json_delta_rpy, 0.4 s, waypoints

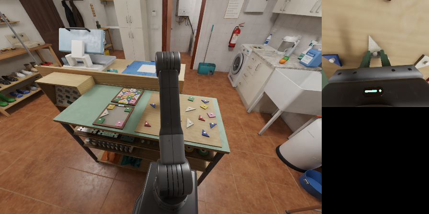R 669 90 33, 0 0 -100, 18 -98 0, 29. Base. Head 11 42. Camera -85 17 666, 73 15 -67, 20 -98 0

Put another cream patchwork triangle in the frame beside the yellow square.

{"arm": {"position": {"x": -0.9, "y": 0.1, "z": 0.1}, "rotation": {"roll": 0.0, "pitch": -0.2, "yaw": 0.0}, "grip": 0.00}, "base": {"forward": 0.0, "left": 0.1, "turn_left": 0.0}}
